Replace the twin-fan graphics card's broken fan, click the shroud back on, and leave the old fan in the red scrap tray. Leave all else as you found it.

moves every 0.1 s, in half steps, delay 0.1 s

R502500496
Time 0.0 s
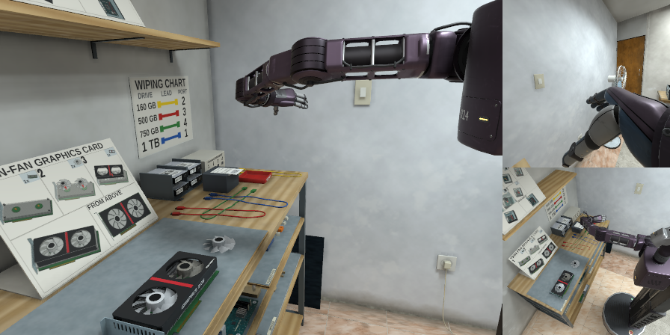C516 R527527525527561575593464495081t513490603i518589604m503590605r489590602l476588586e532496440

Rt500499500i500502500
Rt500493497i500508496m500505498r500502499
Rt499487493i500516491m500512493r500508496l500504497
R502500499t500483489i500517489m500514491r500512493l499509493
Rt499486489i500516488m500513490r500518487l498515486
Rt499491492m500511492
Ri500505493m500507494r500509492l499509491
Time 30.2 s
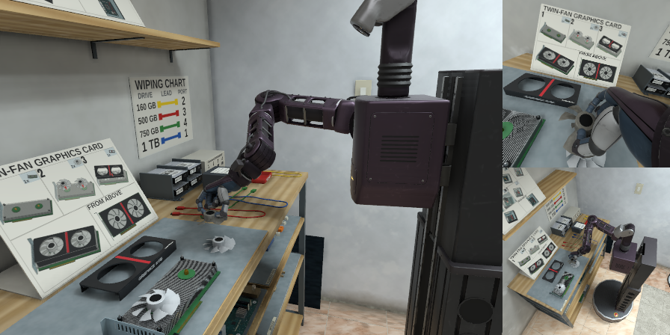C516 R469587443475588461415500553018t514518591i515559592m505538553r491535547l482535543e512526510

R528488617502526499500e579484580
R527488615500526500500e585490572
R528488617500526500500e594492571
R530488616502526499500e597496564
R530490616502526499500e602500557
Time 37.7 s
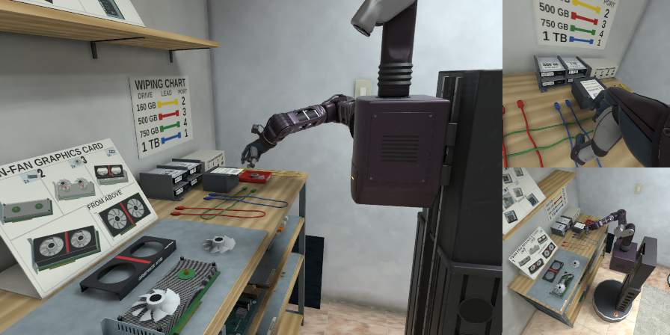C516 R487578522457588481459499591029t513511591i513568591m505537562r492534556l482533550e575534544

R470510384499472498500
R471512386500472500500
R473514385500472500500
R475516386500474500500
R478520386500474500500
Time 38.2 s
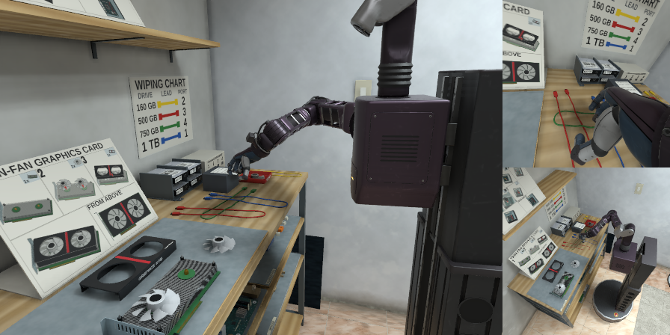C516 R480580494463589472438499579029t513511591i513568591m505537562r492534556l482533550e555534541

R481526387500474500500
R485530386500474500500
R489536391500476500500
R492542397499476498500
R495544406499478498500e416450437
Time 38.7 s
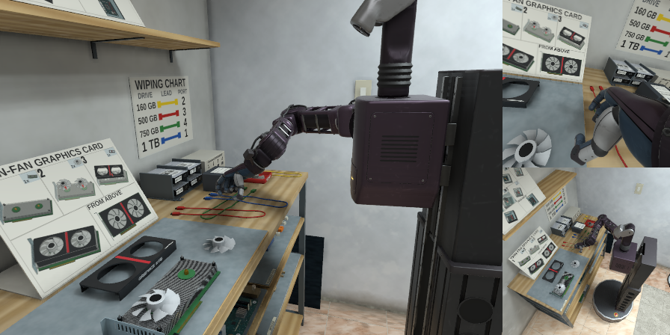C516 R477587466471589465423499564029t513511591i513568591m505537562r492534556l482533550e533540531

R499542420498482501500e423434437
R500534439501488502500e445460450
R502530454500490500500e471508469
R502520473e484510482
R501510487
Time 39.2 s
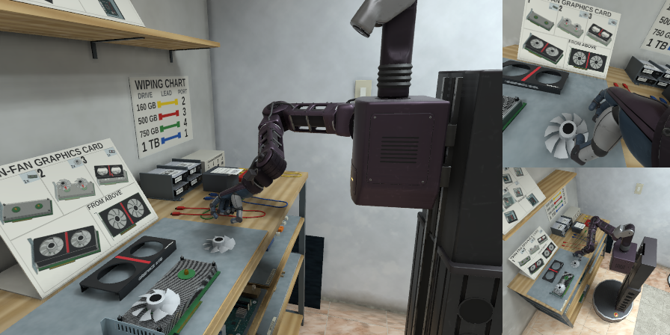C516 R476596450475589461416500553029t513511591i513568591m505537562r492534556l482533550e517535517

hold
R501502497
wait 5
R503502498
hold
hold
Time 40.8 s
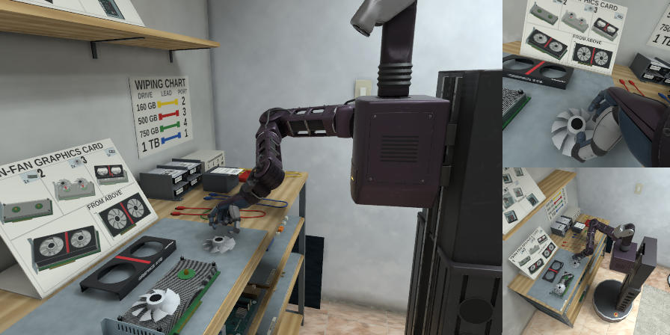C516 R474603447475589461415500553024t513514590i513565591m505537561r492534555l482533549e514541513

R495526489t500499500e492508486
R497514492500498500500
hold
hold
hold
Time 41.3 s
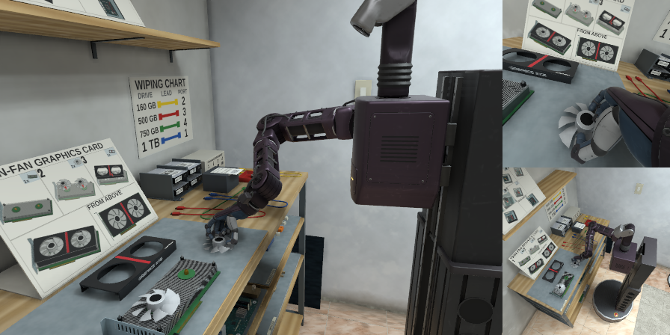C516 R473608444476589461415500553027t513512590i513567591m505537562r492534556l483533550e513545510

hold
R500502500t500504500i500495500
R497502499
hold
Rt501502500i501495500
Ri501495500
R502500499t500499500
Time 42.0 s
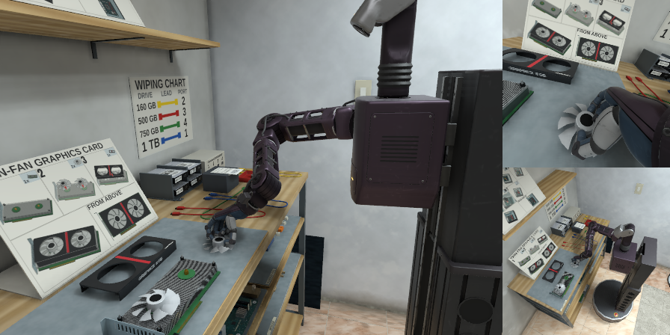C516 R472608445476589461415500553020t513516590i514561591m505537562r492534556l483533550e513545510

Ri500499500
Rt500506499i500495498m500500498r500500498l500501499
R501502497t501512497i501491496m500500497l500500498
Rt501513497i502490496r500500497
Rt501513496i502488495m500500497l501500498
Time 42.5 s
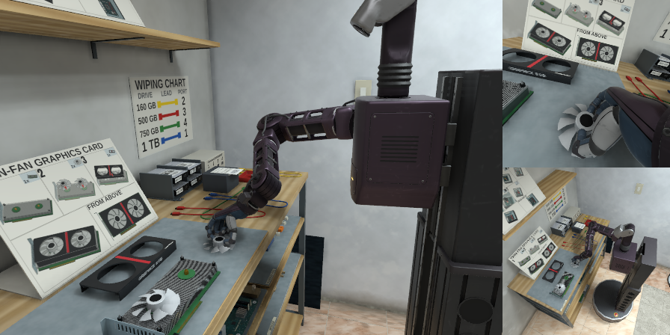C516 R473608445476589461415500553017t513518590i514558591m505537560r492534554l482533549e513544511

Rm500500497r500500498l501500498
Rt502513496i502487495r500500498
Rm500500497r500500498l500500498
Rr500500498l500500498
hold
Rm500500498r500500498l500500498
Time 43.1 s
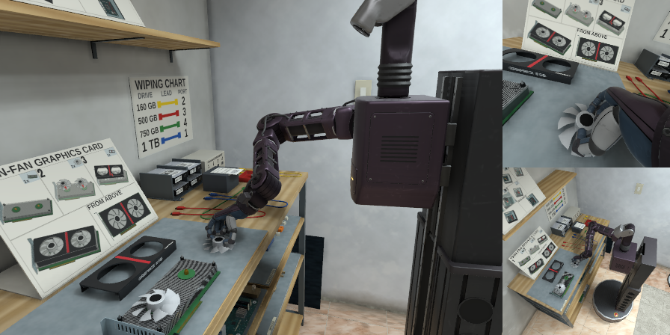C516 R473608445476589461415500553017t514519591i514559591m505537555r492533550l482533545e513545510

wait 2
R501470497500498500500t501512496m500501499r500501499l500501499
R499440491500496500500
R493422474500490500500e491440494
R485426450502486499500e478438476
R477450422502482499500r499501499l500501500e469456451
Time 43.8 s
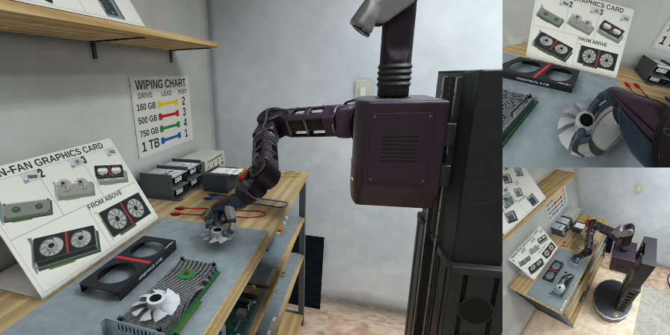C516 R472599443477589460413500550017t514519591i514558591m505538553r492534548l482534543e512538511

R473476404500480500500e461478430
R470494396500480500500e462492427
R469500397500480500500e466498422
R471502400498482501500e469502425
R473506408498484501500r500501499e476504428
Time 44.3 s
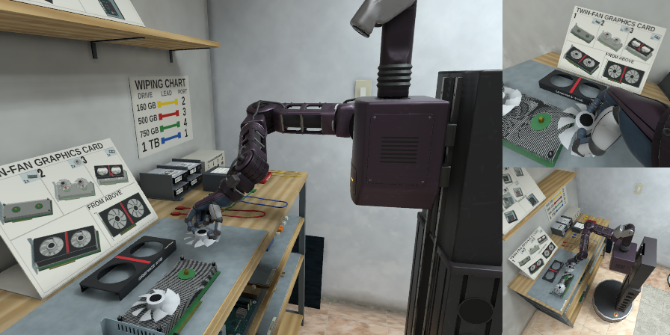C516 R465592421484589457406500535017t514519591i514558591m505538553r491535548l482535543e504533495

R478512424498488501500e481506436
R483522440500490500500
R490526461
R496526482
R500518493
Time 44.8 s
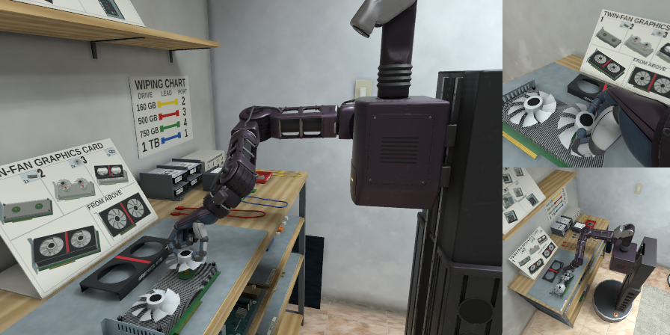C516 R460595403489589456403501525017t514519591i514558591m505538553r491536547l482535543e500536480

R502510499
hold
hold
hold
R502504499
R503508501
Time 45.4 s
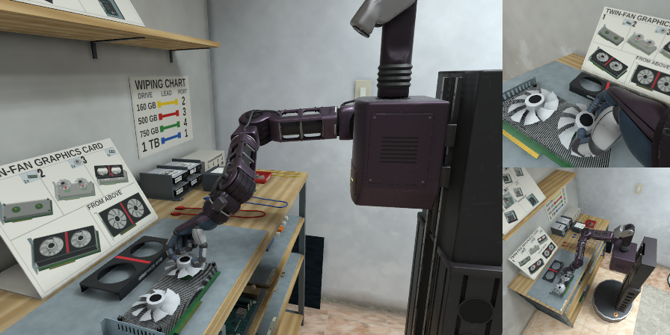C516 R460597403489589456403501525017t514519591i514558591m505538553r491536547l482535543e499538479

R501512502
R501514502
R502514499
R502514499
R501512497
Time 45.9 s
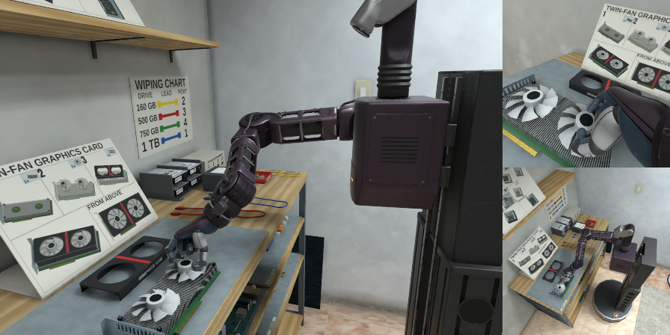C516 R460600403489589456403501525017t514519591i514558591m505538553r491536547l482535543e500540479

R502510499
R502510499
R502510499
R502510499
R502512499
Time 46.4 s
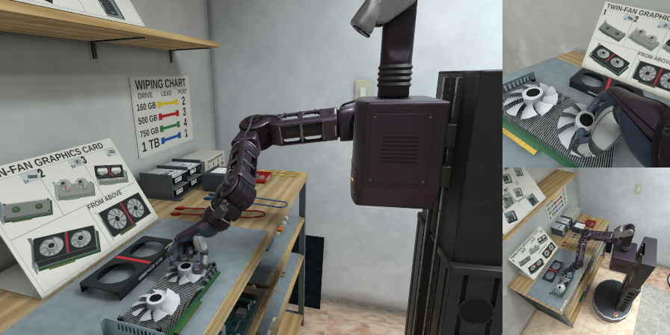C516 R460602403488589456403500525017t514519591i514558591m505538553r491536547l482535543e500542479

R502512499
hold
hold
R500502500
hold
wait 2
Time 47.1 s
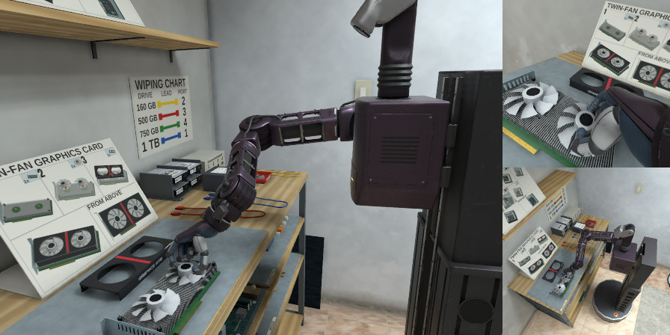C516 R460602403489589456403500525017t515518591i514558591m505538553r491536547l482535543e500542479

hold
hold
R502500499
R502498499
Rt499512495
R502498499
hold
hold
R500498500
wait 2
Rt500506498i501493498
Rt501500500i500499500
Rt500498500i500502500
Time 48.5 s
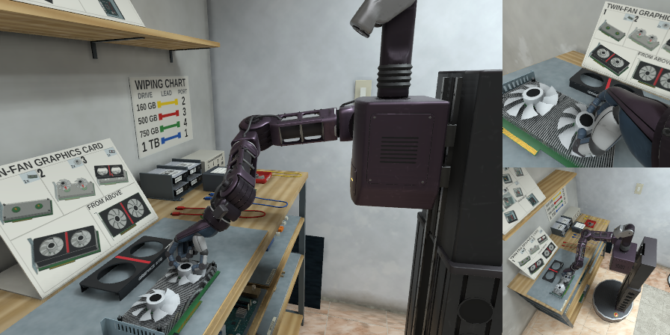C516 R460602403489589456403500526017t513519591i514559592m505538553r491536547l482535543e500542479

Rt500496500i500504500
Rt498493500i499507499m500499502r500500501l500500501
Rt498494499m500499505r500497503l500499503
Rt500498499m500498506r500498505l500499502
Ri500501500m500499506r500499503l501499504
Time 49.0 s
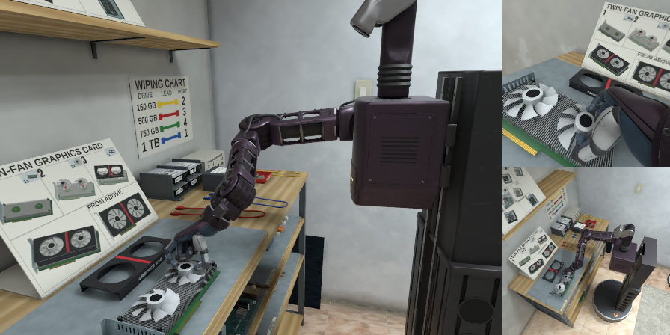C516 R460601403489589456403500525028t512511591i513566591m505537556r491534549l481534545e500541479

R502488499m500500504r500500502l500500503
R502464499i500499500m500501503r500500502
R486448508503500501500
R461446524506502501500r500500502l500500501
R436460540509504499500r500500502
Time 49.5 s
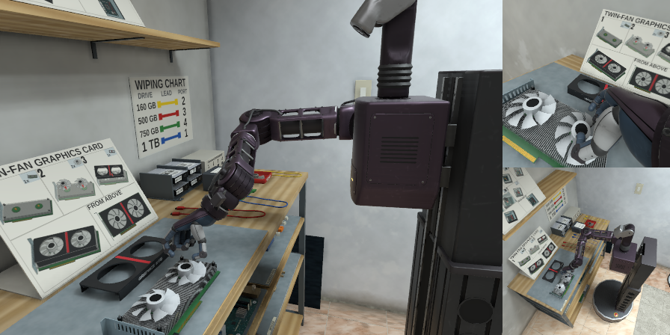C516 R458594404488589457403500526027t513512590i513566591m505537562r491534553l481534548e500538480

R419482551512506500500e503464508
R412498555512504500500r500500502e501478502
R414506554512504500500e500490496
R423508551510504501500e499502494
R437508542507504500500e497506492
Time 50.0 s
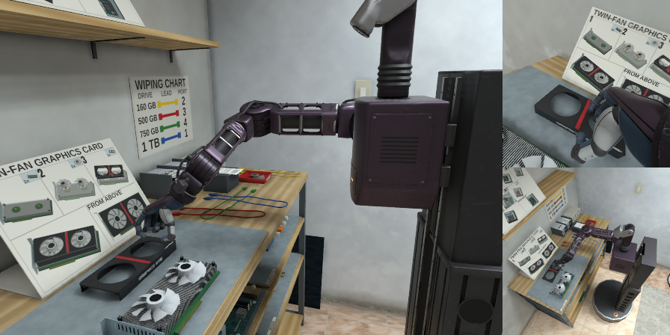C516 R438591417488593465404498529027t513512590i513566591m505537562r491534555l481534549e500532482

R449506532506502501500e497506492
R463504523e499504494
R478504514
hold
hold
